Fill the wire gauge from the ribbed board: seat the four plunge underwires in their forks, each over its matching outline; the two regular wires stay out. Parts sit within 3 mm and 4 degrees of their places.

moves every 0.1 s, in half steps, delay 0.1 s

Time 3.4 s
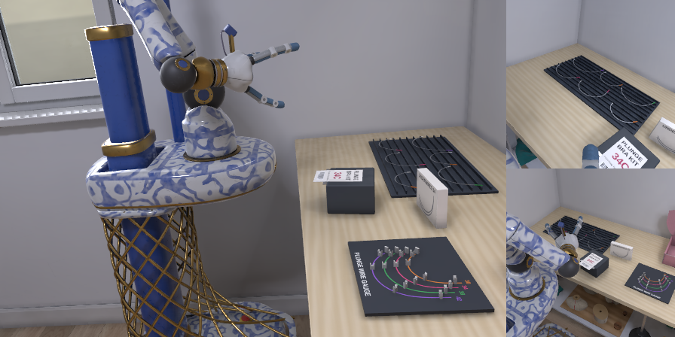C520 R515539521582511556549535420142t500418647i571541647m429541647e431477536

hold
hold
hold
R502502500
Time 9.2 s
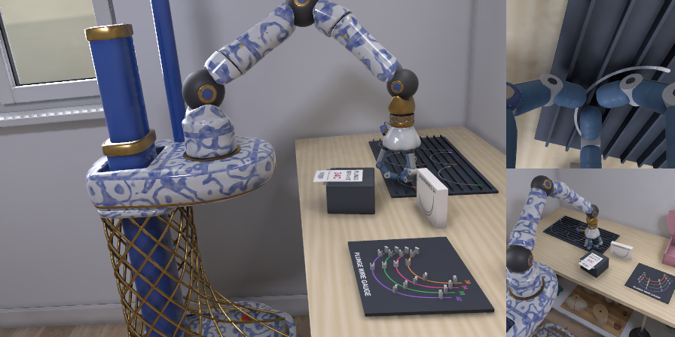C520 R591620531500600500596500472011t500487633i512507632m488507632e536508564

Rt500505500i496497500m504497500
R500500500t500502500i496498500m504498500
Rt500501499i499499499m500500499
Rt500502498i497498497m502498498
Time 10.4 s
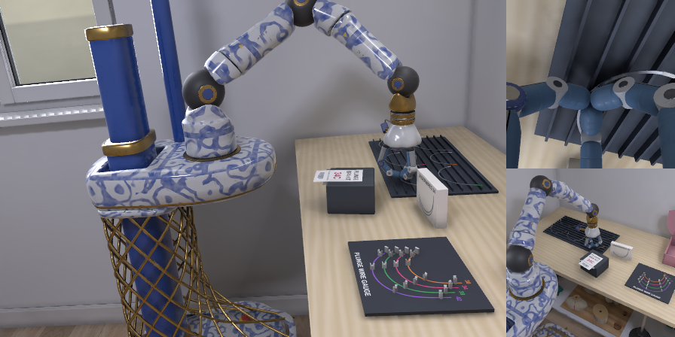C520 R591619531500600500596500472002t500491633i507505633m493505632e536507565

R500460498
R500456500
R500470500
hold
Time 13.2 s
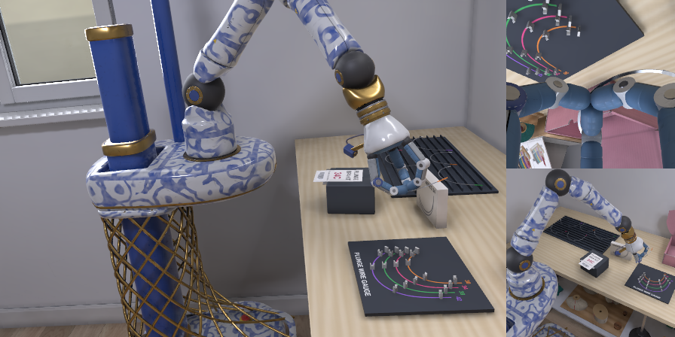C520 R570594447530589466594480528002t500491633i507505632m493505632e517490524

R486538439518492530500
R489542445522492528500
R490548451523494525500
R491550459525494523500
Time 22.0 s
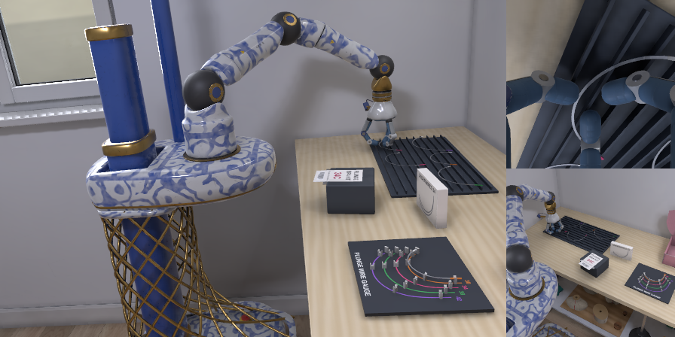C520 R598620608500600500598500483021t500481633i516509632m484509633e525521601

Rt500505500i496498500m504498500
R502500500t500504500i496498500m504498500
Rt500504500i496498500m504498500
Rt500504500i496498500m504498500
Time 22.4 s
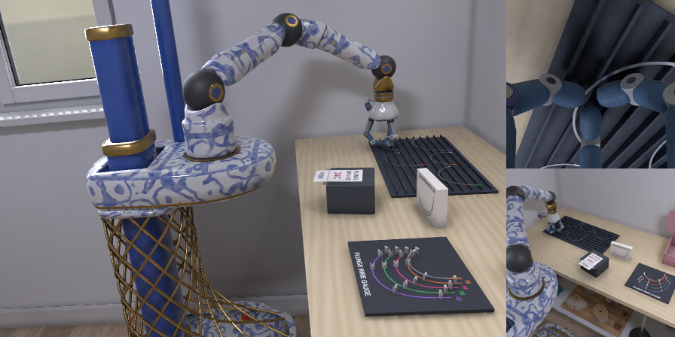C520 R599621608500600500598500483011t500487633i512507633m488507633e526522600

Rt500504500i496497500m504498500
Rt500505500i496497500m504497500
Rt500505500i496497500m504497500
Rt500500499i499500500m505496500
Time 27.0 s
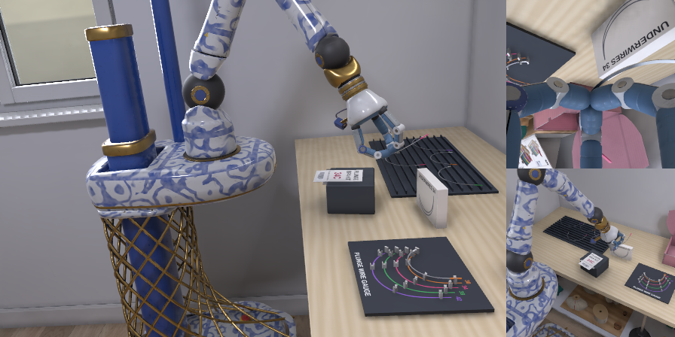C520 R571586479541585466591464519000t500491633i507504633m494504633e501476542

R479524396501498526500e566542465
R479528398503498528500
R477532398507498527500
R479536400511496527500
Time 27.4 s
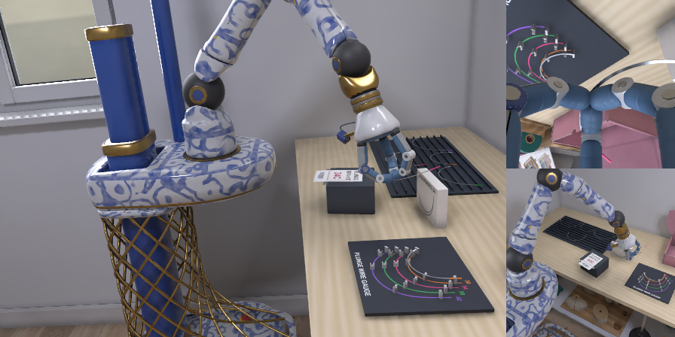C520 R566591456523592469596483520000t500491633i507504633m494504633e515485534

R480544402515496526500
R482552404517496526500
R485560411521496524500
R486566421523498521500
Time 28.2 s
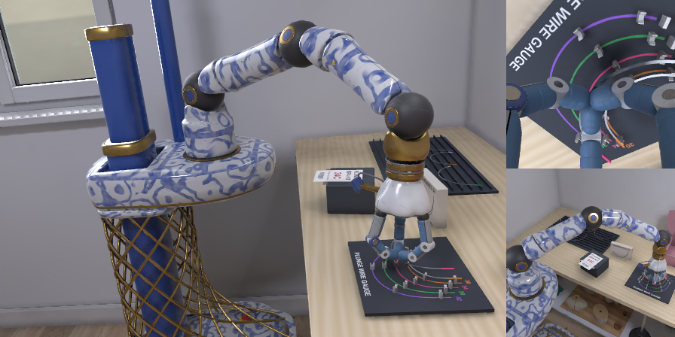C520 R559614425493600495596508525000t500491633i507504633m494504633e527525498

hold
hold
R502498500500500500500
hold
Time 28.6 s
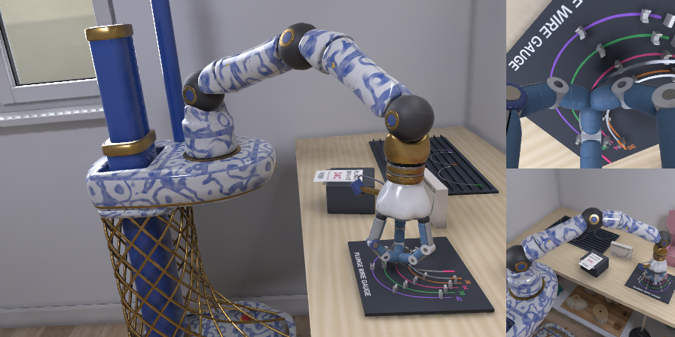C520 R559614425493600494596508525000t500491633i507504633m494504633e527526497

R504504500
R512514497500498496500
R514518496500496496500
R506516499
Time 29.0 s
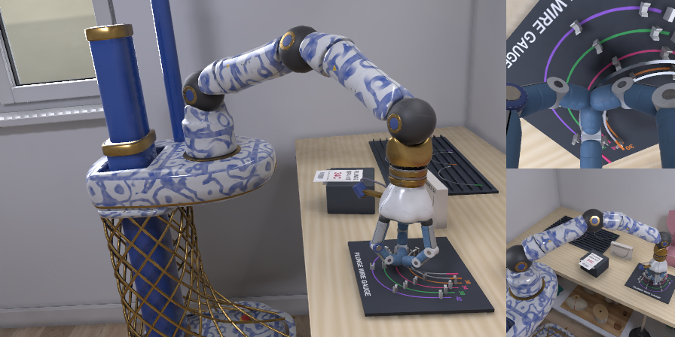C520 R560616425494600494596507526000t500491633i507504633m494504633e527527496

R502512500
R500510500
R500510500
R500508500
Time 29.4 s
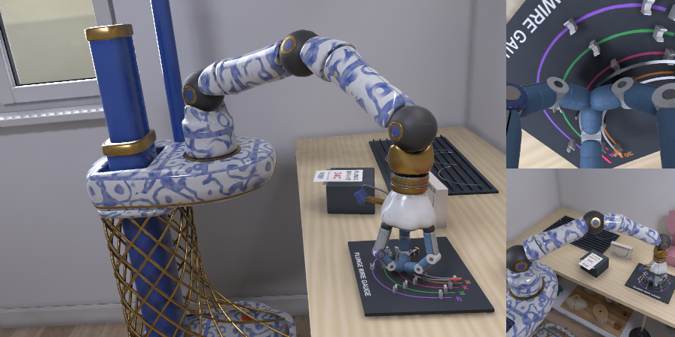C520 R561619424495600494596506527000t500491633i507504633m494504633e527529495

R500506500
hold
hold
hold
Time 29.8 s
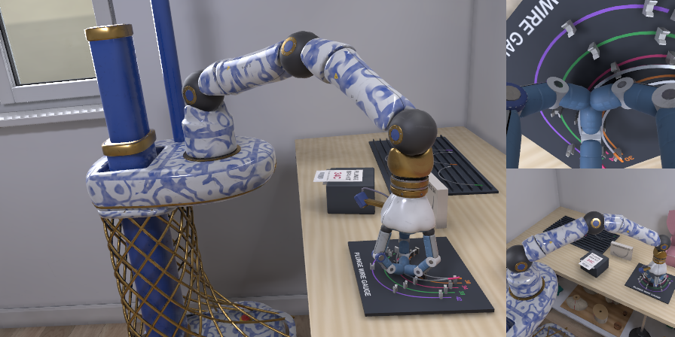C520 R561620424495600494596506527000t500491633i507504633m494504633e527530495

R500502500505500495500t500502498i498499498m502498497
R500502498509500493500t500498499i503501499m497501499
R498502498507500493500t500493500i507504500m493504499
R500500500505500495500t500491501i509505501m491505500
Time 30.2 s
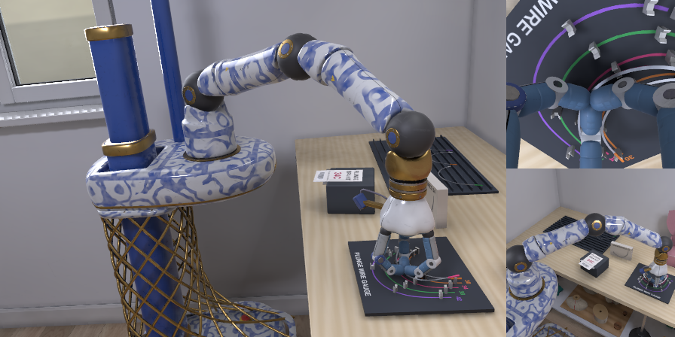C520 R561621424498600499596502527002t500490632i508504632m492505632e526531493

Rt500493500
R502496500
R502492502
R500490502
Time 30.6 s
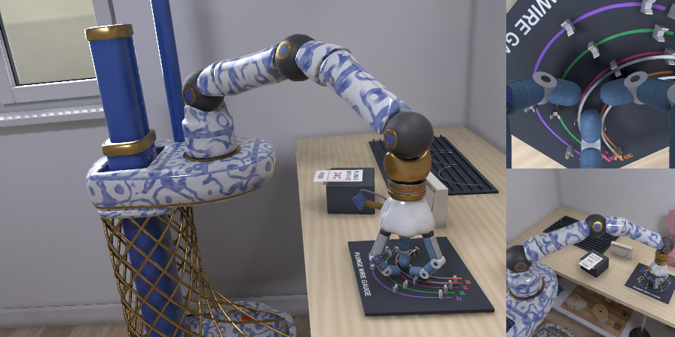C520 R561620424500600500596500527019t500482633i515509633m485509632e525531492

R500488502
R502480502498500498500e505486511
R503462508493500495500
R506444515487502490500
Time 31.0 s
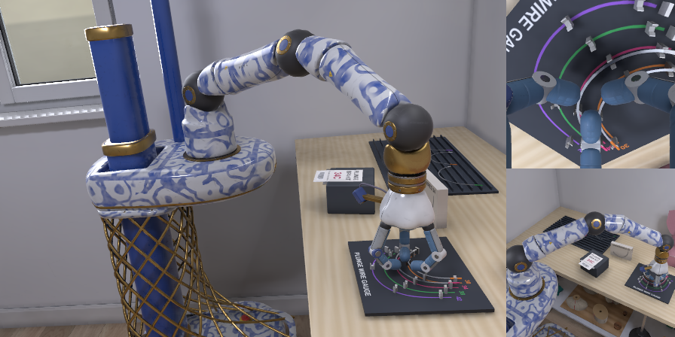C520 R562617425500600500596500527020t500482632i516509633m484509633e525529493

R512436529480502482500
R519438542473502477500
R525444553473502475500
R528450561477504475500
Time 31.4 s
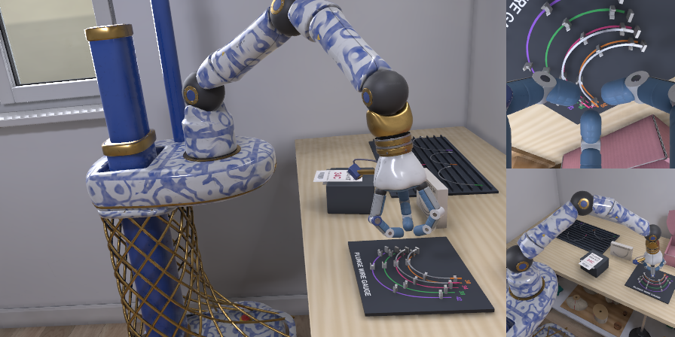C520 R565603431516597482596489526020t500482632i516509633m484509633e524509506

R531456569478504472500
R536462576480504470500
R541466586486504469500
R543470589490502469500
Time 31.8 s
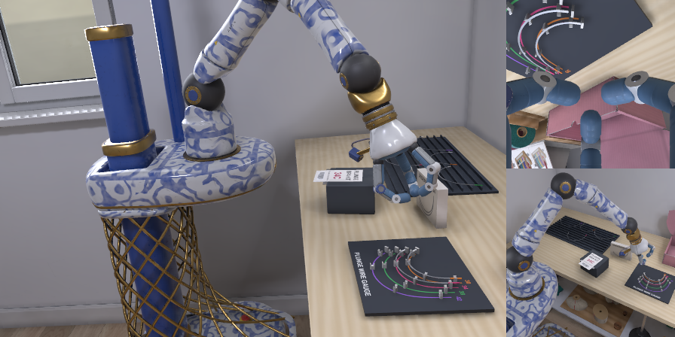C520 R573593446535587466593473526020t500482632i516509633m484509633e517491521

R546476591499502476500
R546480591508502483500
R550488593513502488500e501488542
R548490593515502490500e512494549
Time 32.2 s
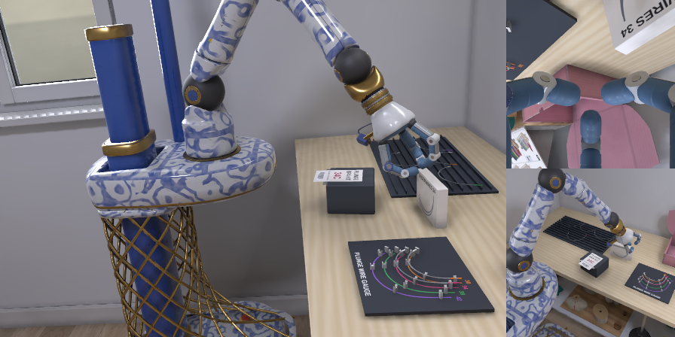C520 R583588467548581466588458523020t500482632i516509633m484509633e508482527

R550496594515502490500e511498543
R550500591517504492500e513500537
R550506591518502496500
R550510591518502502500
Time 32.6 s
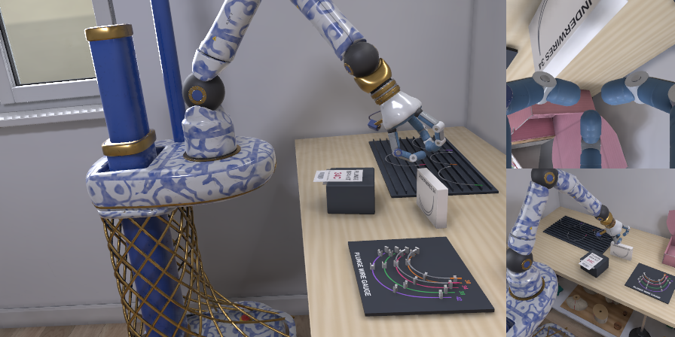C520 R593587485552581473585450516020t500482632i516509633m484509633e511482537

R549516589522504511500
R549520589525504521500
R546524581522504528500
R541530573518504530500
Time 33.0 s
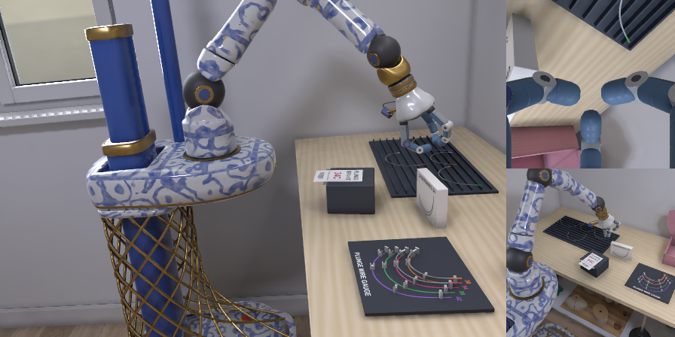C520 R605591508543589487590458506020t500482632i516509633m484509633e520488551

R541534567514504532500
R538540560512504535500
R533548552510504535500
R528550543508504533500
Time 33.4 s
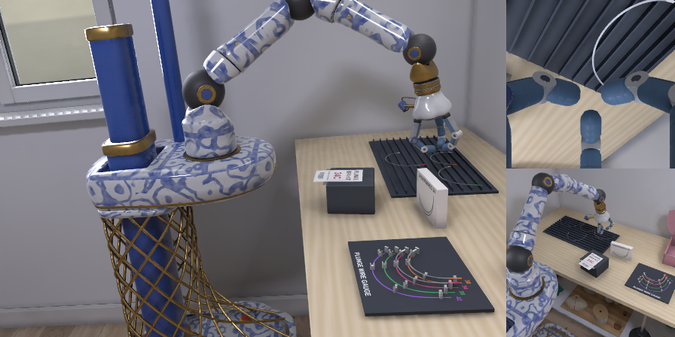C520 R613600523518598496598482500020t500482632i516509633m484509633e534503560

R520542532507504525500
R512532519504502518500
R505516507
R500504502502500502500
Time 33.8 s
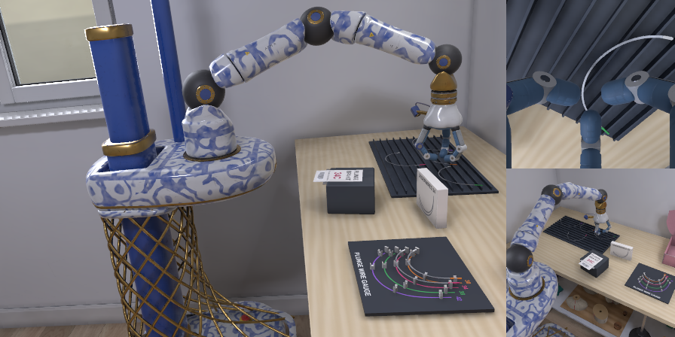C520 R616609529500600499600500498020t500482632i516509633m484509633e543520558

hold
hold
R502500500
hold
R502514498500498500500t500497500i503502499m497501500
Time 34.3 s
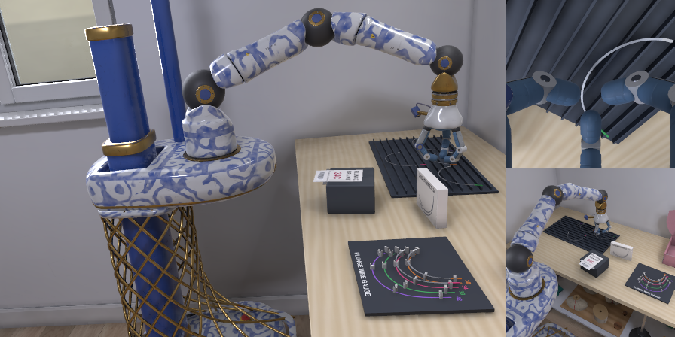C520 R616609530500600500600500498020t500482632i516509633m484509633e544521557

R505538495500496500500
R507546495498496500500i502501500
R504538498
R500526500
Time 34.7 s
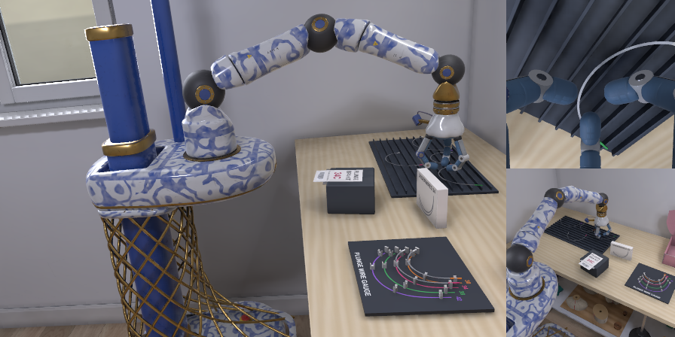C520 R617615529499600500600501500026t500479632i518511632m482510633e546525556

R500516500
R502512500
R504508500
R504504500
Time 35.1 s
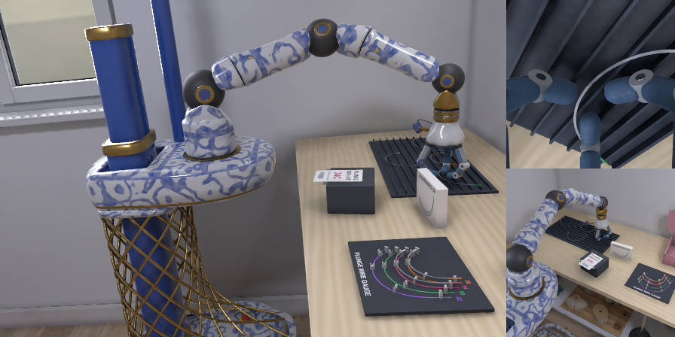C520 R617620529499600499600501500026t500479632i518511633m481510633e547528556

R504502500
hold
hold
Rt500499501
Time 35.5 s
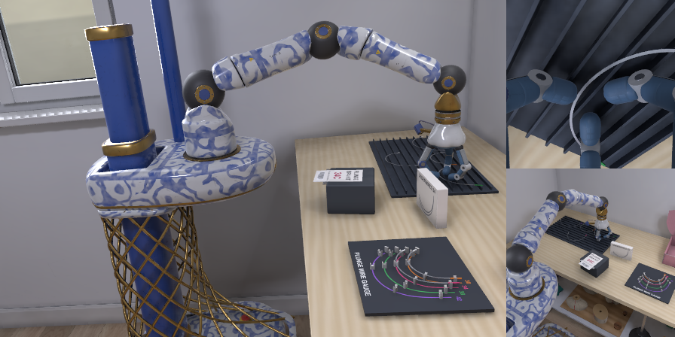C520 R618621529500600499600500500026t500479632i518510633m481510633e547529555

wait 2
R504500500t500505501i495498500m505498500
R506500499t500505500
Ri495497500
Rt500504500i495497500m504497500
R500500500t500504500i496497500m504497500
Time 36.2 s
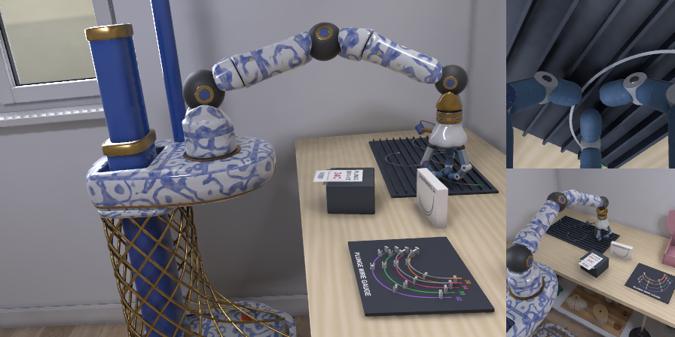C520 R619621529499600500600501500017t500484633i514508633m486509633e547530555

Rt500504500i495497500m504497500
Rt500504500i495497500m505497500
Rt500505500i495497500m505498500
Rt500505500i495497500m505497500
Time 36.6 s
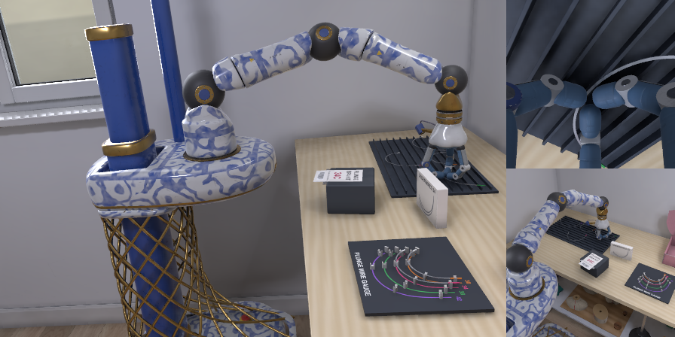C520 R619621529500600500600500500006t500488633i509505633m490506633e547530555

Rt500500499i496497499m505497499
Rt500502498i497497497m502499498
Ri497497496m502499497
Rt500504498i496497496m503499497
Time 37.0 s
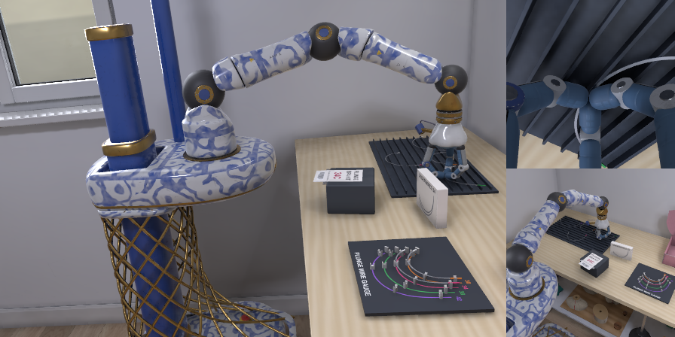C520 R619621529500600499600500500002t500489633i506504634m493503633e547530555

hold
R500496500
R500492500
R500488500e499498506
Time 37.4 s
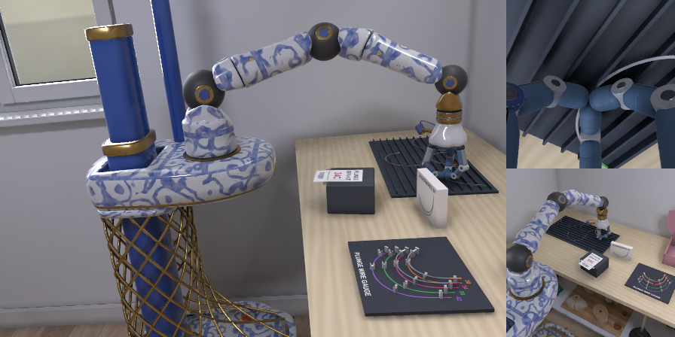C520 R619621529499600499600501500001t500489634i506504633m493504633e547530555

R500486500
R500480500
R500470498
R500460500
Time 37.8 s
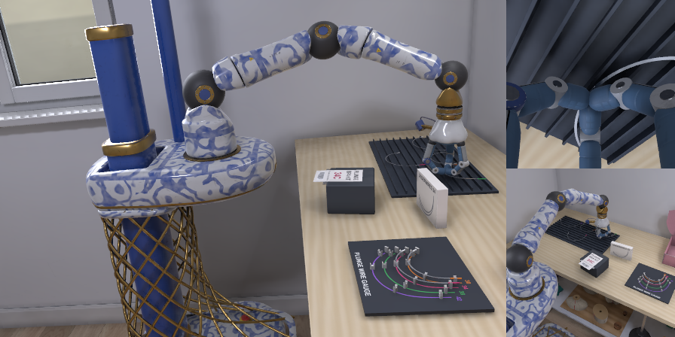C520 R619617529500600499600500500000t500491633i506504633m493504632e547528556

R500456500
R498470500
hold
hold
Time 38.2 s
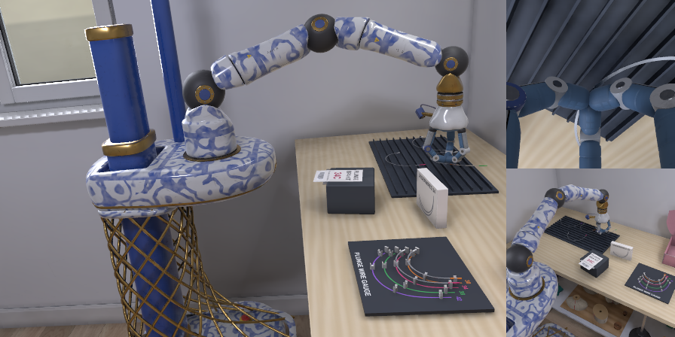C520 R619609529500600500600500500000t500491633i506504633m493504632e545524556

hold
R495480495499498490500
R488460485498498480500
R479446474497498472500
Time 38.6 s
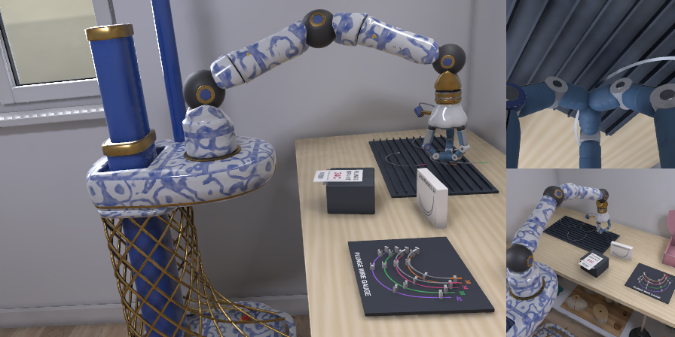C520 R618607528505600499600495501000t500491633i506504633m493504632e544521557

R471444461494496468500
R462446452490494467500e438410506
R457450445488494467500e435416494
R454458437486494468500e434424476
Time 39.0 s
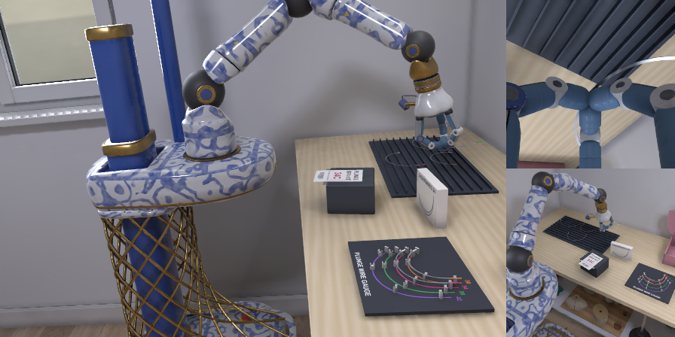C520 R612595518529595494596471505000t500491633i506504633m493504632e532501559

R451464428482496470500
R446470422480496472500
R445476418479494476500
R445480414478496489500
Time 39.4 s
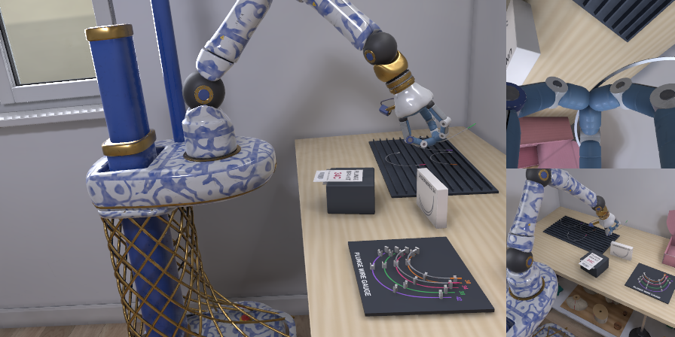C520 R602587501550585483586451513000t500491633i506504633m493504632e518486550

R445484414479496497500
R445492414482496502500
R444496410483496508500
R447502414483498510500
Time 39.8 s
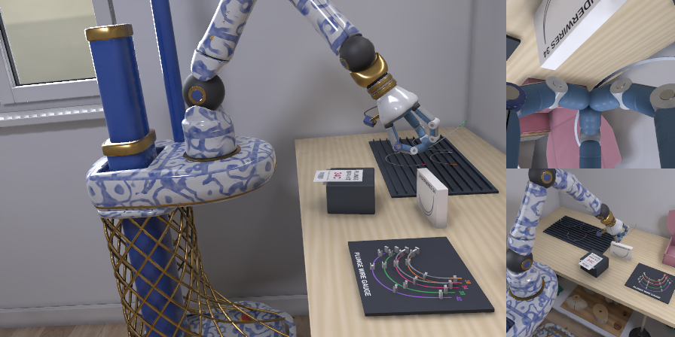C520 R589584482553581473585452523000t500491633i506504633m493504632e508480537

R447506414485498510500
R445512412485498510500
R447516412485498512500e501510464
R447522414494498519500e528522480
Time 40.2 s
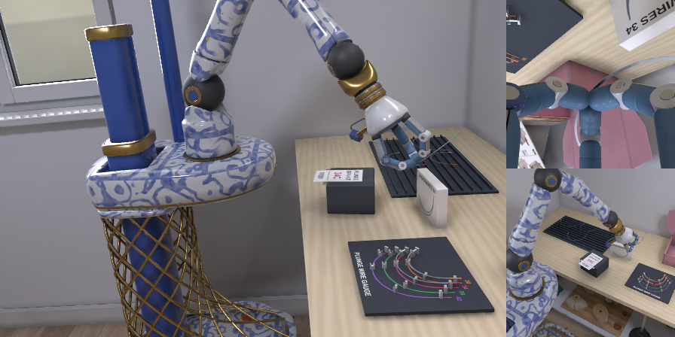C520 R579585464548581465587461529000t500491633i506504633m493504632e505480529

R449528416503496528500e551536486
R451532417508496531500e558546479
R452534421512498533500e556556465
R457538429518498530500e550564451
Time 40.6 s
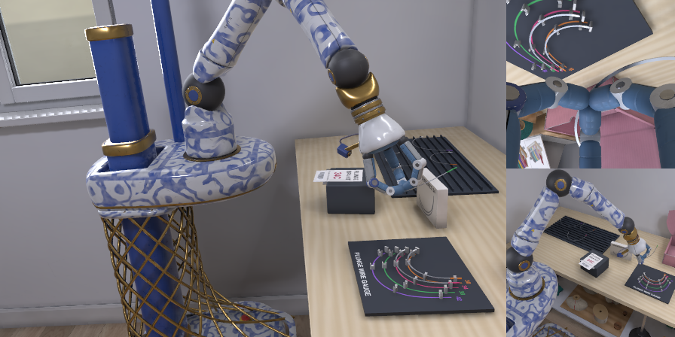C520 R567591446534588467592477532000t500491633i506504633m493504632e513487523

R464542436522498530500
R469546443524498527500
R471550447523496525500
R476554455525496523500
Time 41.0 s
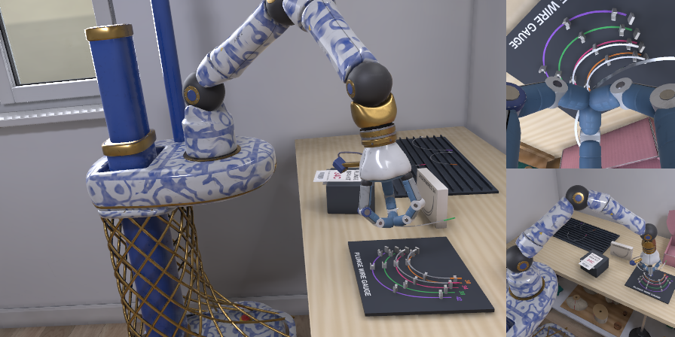C520 R558602430511598485595495532000t500491633i506504633m493504632e523503510

R481556464527498521500
R487548475522498515500
R492532485513498510500
R499514492506500503500
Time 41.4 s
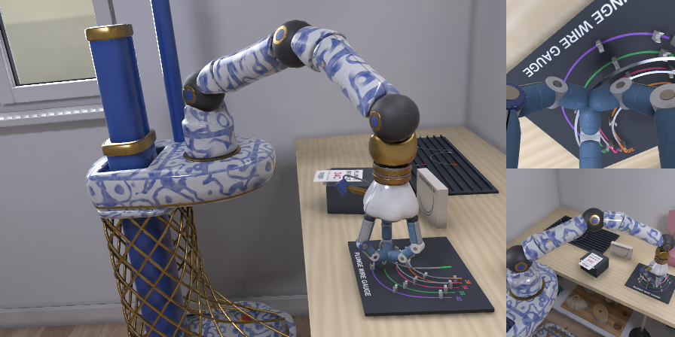C520 R554613424496600503594503534000t500491633i506504633m493504632e524524494

R502504498
hold
hold
hold
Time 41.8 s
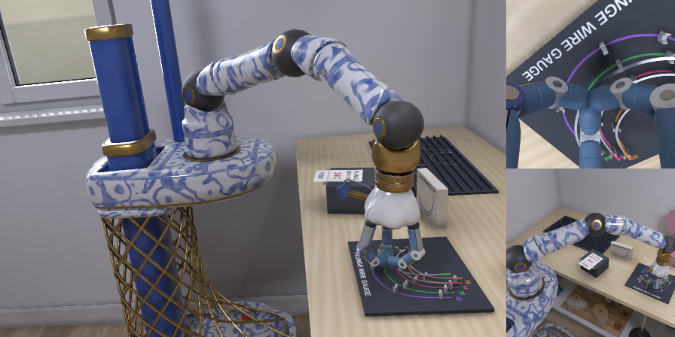C520 R554615424496600504594503534000t500491633i506504633m493504632e523529491

R508508497498498500500
R513518494496498500500
R510518497
R504514500
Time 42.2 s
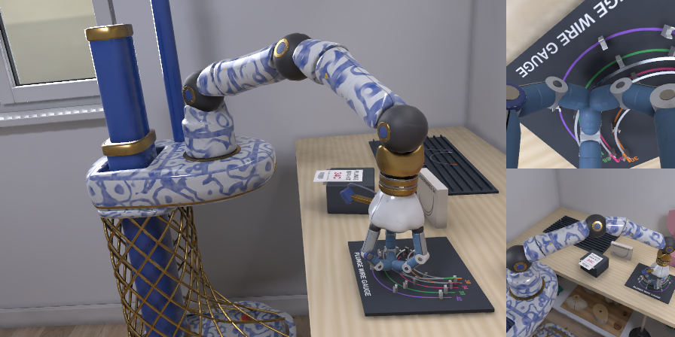C520 R555617423495600503594503535000t500491633i506504633m493504632e524530491

R500510500
R500510500
R500508500
R500508500
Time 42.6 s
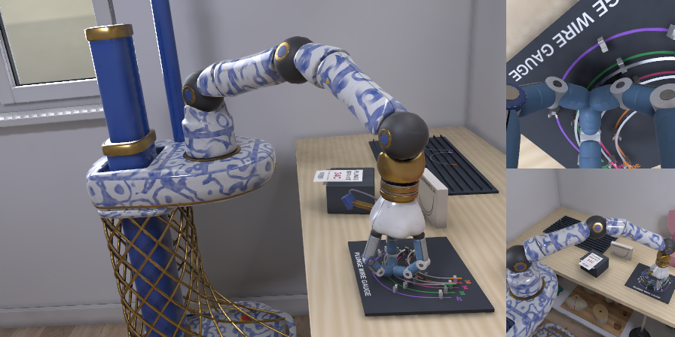C520 R556620423495600503594503535000t500491633i506504633m493504632e524532491

hold
hold
hold
R500500500498500498500t500501499i498498498m502499499
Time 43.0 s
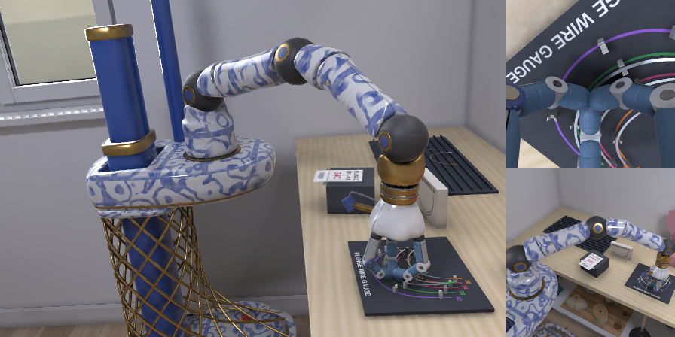C520 R556620423495600503594503535000t500491633i506504633m493504632e524533491

R500502500497500494500t500497499i503501499m498502499
R500502502497500492500t500493500i508504499m493504500
R500500502497500494500t500492501i509506500m492506501
Rt500494501m491506502
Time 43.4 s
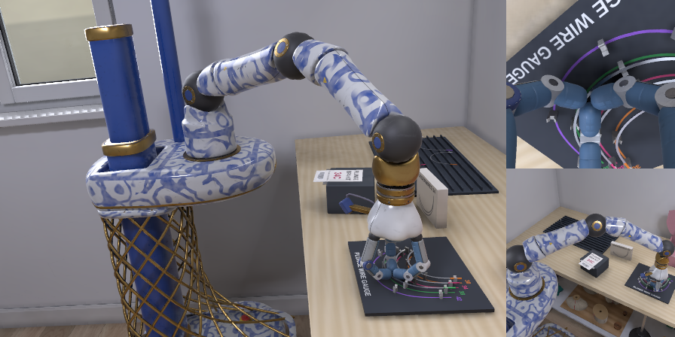C520 R556621423499600501594500534008t500486632i510505632m491505631e524530492

R502496500t500497500m492505502
R502494500i502501500m493505501
R502492500m497502501
R502486500m501500500
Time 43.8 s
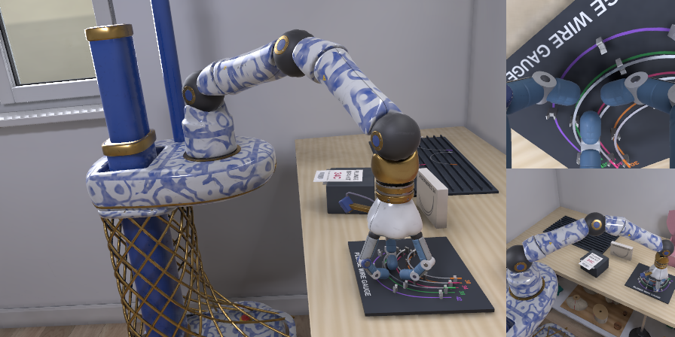C520 R556620423500600500594500534022t500482633i515509633m482510633e524529492

R502478502498500500500
R506458515491500495500m502499499
R510438535486502488500
R518432560482502482500m501499500e505394584
